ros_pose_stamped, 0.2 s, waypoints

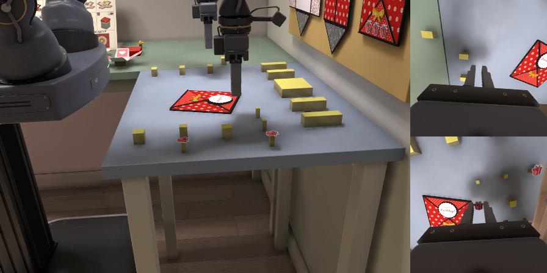R 499 -173 71, 0 0 -100, -10 -100 0, 23. L 463 177 102, 0 0 -100, 0 -100 0, 14. Camera 399 -920 313, 3 90 -43, 100 -6 -4
right_pose: {position: {x: 0.4993, y: -0.1731, z: 0.0706}, orientation: {x: 0.999, y: -0.049, z: 0.002, w: 0.001}}
right_gripper: {position: 0.0229}
left_pose: {position: {x: 0.4633, y: 0.1770, z: 0.1022}, orientation: {x: 1.000, y: 0.001, z: -0.002, w: 0.000}}
left_gripper: {position: 0.0139}

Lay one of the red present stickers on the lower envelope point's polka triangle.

right_pose: {position: {x: 0.4716, y: -0.1315, z: 0.0706}, orientation: {x: 0.999, y: -0.052, z: 0.001, w: -0.001}}
right_gripper: {position: 0.0195}
left_pose: {position: {x: 0.4636, y: 0.1769, z: 0.1023}, orientation: {x: 1.000, y: -0.002, z: -0.001, w: -0.002}}
